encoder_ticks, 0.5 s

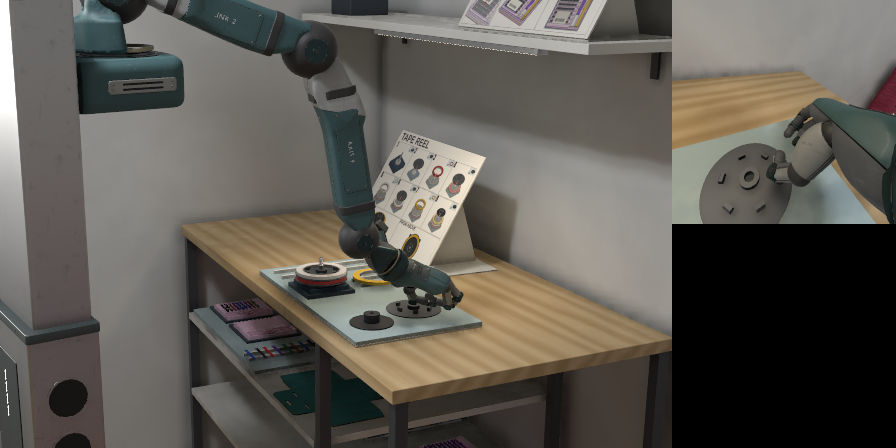R joints 15 101 70 -40 49, 637 -121 31, 46 35 -82, 61 -79 0, 14, tips 17 26 107, 17 67 108, 6 43 74. Torso joints 937. Camera -561 -1610 675, 53 81 -24, 84 -54 0
2222,3201,2840,1590,2609,14,17,26,107,17,67,108,6,43,74,937

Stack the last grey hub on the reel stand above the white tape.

2206,3186,2870,1573,2608,14,17,25,107,17,68,108,6,43,74,937
